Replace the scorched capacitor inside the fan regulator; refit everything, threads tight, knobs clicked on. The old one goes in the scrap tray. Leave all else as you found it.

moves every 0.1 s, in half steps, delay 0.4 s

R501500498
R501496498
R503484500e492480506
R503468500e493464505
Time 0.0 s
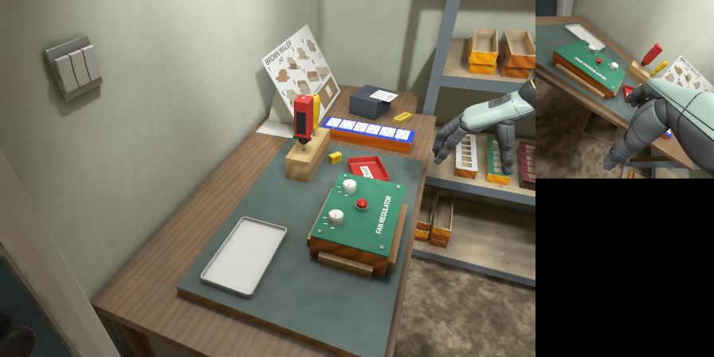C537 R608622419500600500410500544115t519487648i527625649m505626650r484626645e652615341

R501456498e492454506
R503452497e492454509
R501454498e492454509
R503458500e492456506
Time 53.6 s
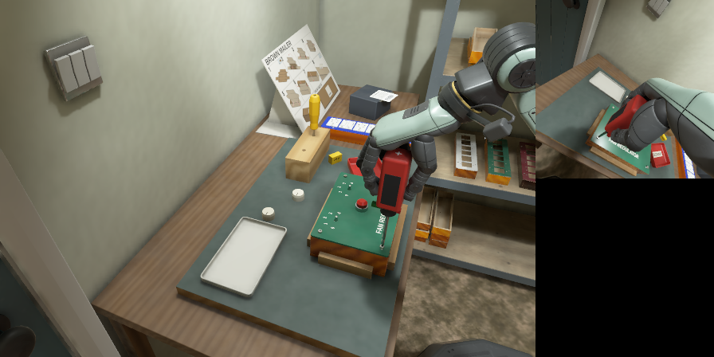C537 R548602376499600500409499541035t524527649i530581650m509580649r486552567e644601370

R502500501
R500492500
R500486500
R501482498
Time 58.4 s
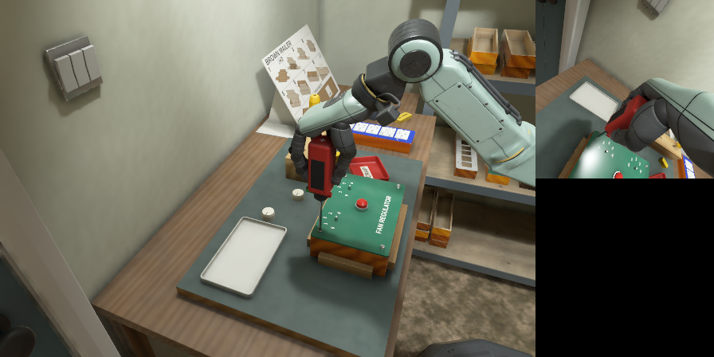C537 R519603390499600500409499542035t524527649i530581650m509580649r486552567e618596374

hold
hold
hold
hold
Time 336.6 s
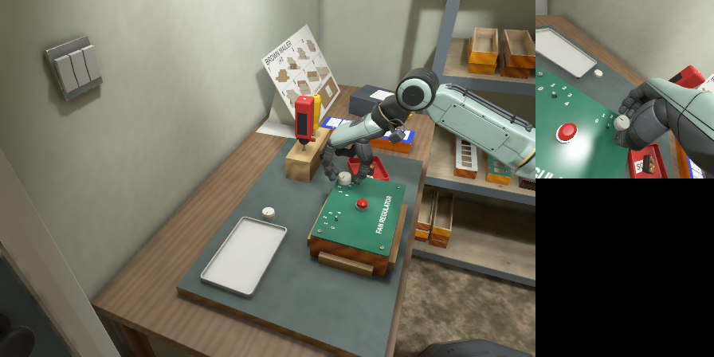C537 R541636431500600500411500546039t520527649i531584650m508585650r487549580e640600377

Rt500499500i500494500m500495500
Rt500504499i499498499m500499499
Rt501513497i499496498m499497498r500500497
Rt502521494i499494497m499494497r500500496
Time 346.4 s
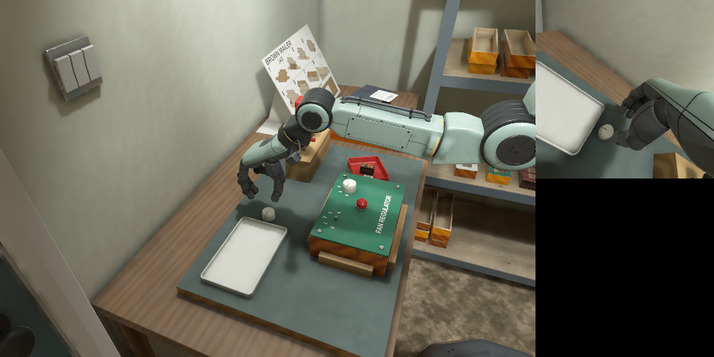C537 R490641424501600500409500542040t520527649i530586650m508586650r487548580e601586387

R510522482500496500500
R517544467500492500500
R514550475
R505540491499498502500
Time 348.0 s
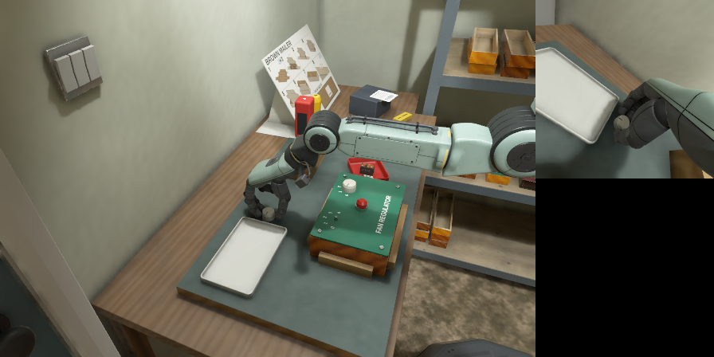C537 R493651419500600500408500539030t520532649i530581650m508581650r487548580e604589385

Rt502519495i499494498m499493497r500500496
Ri499493498
R500496500i499492498m499492497r500500497
R500470500t501516496m500492497r500500497
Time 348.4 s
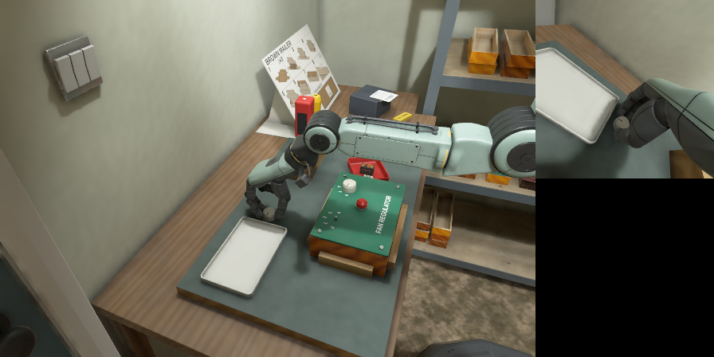C537 R493651419500600500408500539027t520532649i531577651m508578651r487548580e604589385

R500440500i499491497r500500497
R504418498t501518495m500491497r500500497
R511410493r500501497
R534426479r500501497
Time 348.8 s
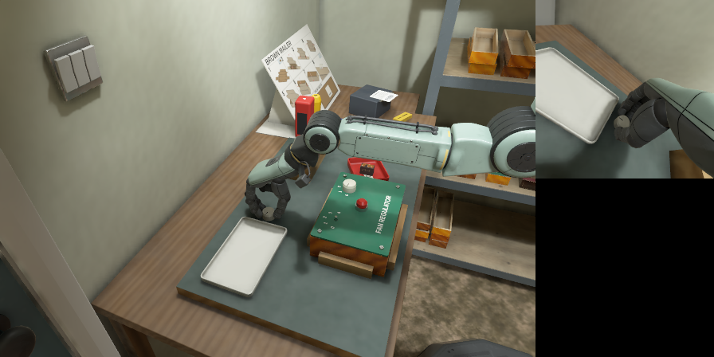C537 R493651419500600500408500539024t520535648i531578650m508578650r487549575e604589385

R559450464500502497500r500501497
R579476454
R587494450500502500500r500501498
R588502449498504499500
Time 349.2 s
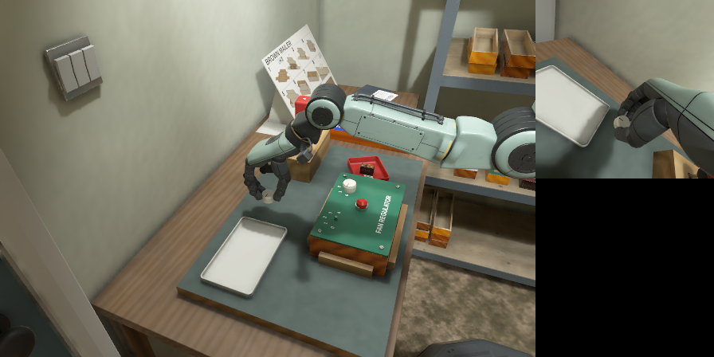C537 R494634419499600500408499539023t520535648i531577650m508578650r487549571e605589385

R587504450
R579504454500502497500r499501499
R571506460
R547516472
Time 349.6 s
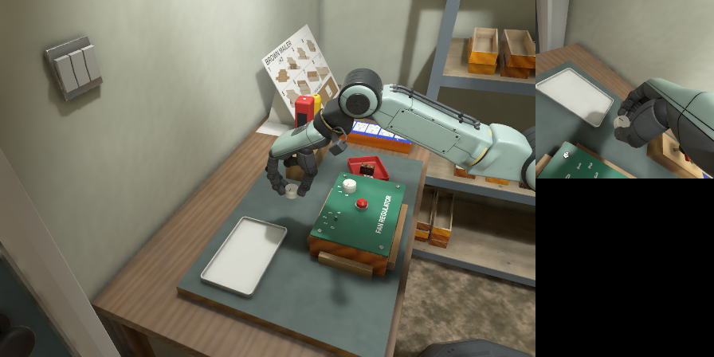C537 R509627409499600501408499540023t520535648i531577650m508578650r487550568e619595379

R526526485
R511520493
hold
R500502500
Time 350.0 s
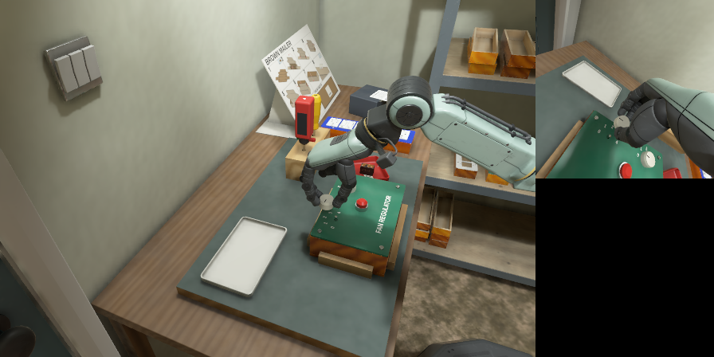C537 R527628399499600501409499542023t520535648i531577650m508578650r486551567e636600374

hold
hold
hold
R500506500
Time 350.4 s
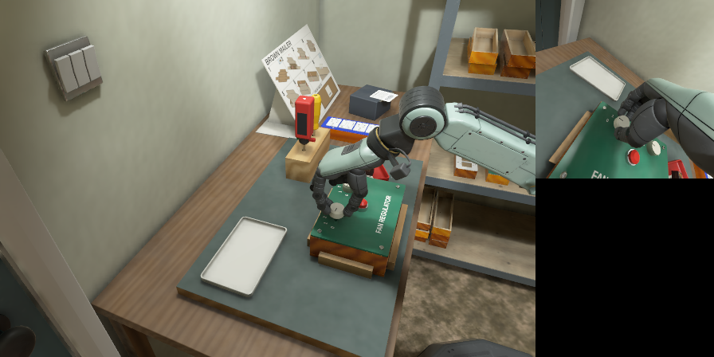C537 R530631397500600500409500542023t520535648i531577650m508578650r486551567e640600372

R500514500
R500516500
R500516500
hold
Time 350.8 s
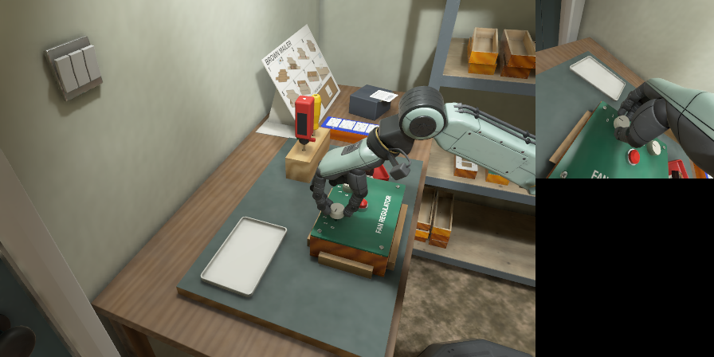C537 R530631397500600500409500542023t520535648i531577650m508578650r486551567e640600372

hold
hold
R499508502498502499500
R496502502
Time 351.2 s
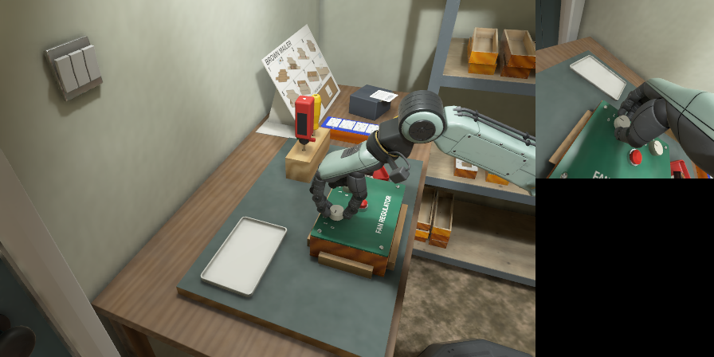C537 R530633397500600500409499542023t520535648i531576649m508578650r486551567e640600372

R494502500
R497502497
R501502496
R502502494
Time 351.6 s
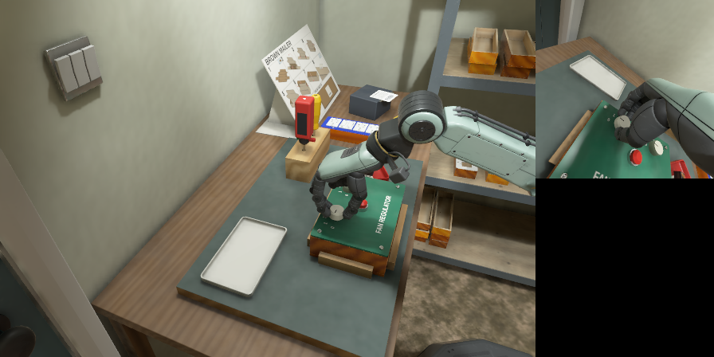C537 R530633397500600500410500543023t519535648i531576649m508578650r486551567e640600372

R504502495
R505502497
R504502501
R506500502
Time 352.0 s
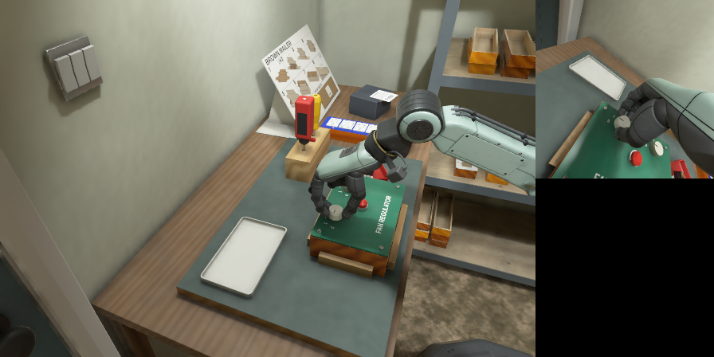C537 R529633397500600500410500543023t519535648i531576649m508578650r486551567e640600373

R505500504
R503500505
R502500507
R499500507
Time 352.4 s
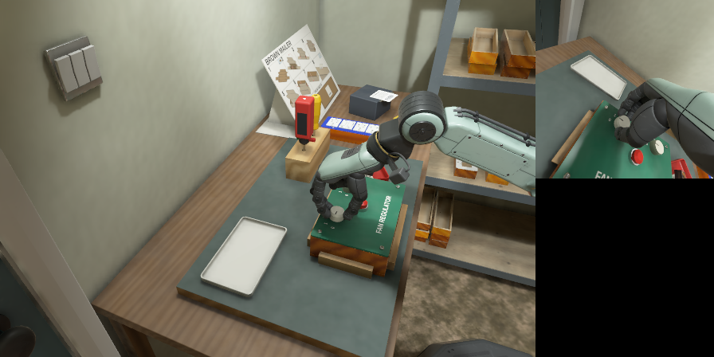C537 R530633396500600500410500543023t520535648i531576649m508578650r486551567e641600372

R496500505
R495500503
R495500503
R496500502
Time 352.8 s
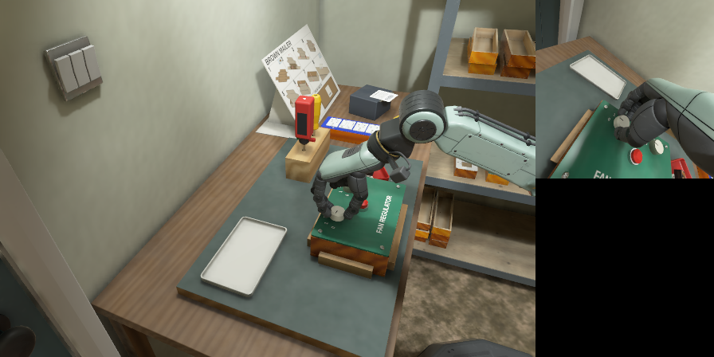C537 R531633397500600499410500543023t520535648i531577649m508578650r486551567e641600372

R497502500
R500504500
R502506501
R500508500
